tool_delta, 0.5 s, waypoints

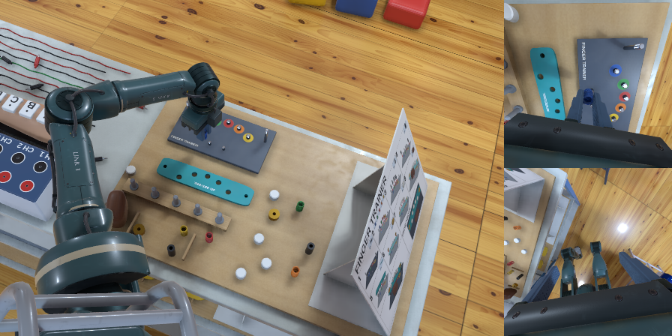R 173 890 64, 0 100 0, 31 0 -95, 110. L -48 1131 750, 0 100 0, 58 0 82, 17. Base. Camera 1217, 6 87 50, 100 -7 0

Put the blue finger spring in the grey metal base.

L549551506500501494483 B500500500
